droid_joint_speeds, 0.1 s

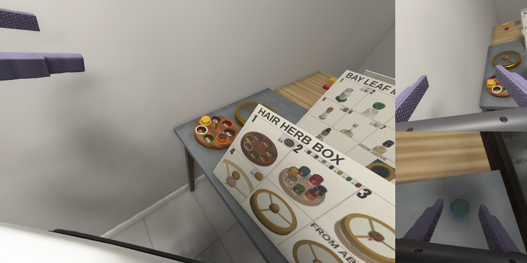R joints 87 94 -104 57 -100 48 37, 321 -875 83, 22 -49 -84, -91 -41 0, 68. L joints 25 60 49 144 -84 94 10, 360 293 449, 88 -38 -29, -46 -85 -25, 128. Torso joints 401. Base. Camera 148 14 519, 66 12 -74, 18 -98 0

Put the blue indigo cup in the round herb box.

[0.00, -0.01, -0.01, -0.02, 0.01, 0.00, -0.01, 0.47, 0.00, 0.01, -0.01, 0.00, -0.01, -0.01, 0.00, 0.00, 0.000, 0.000, 0.000, 0.00]
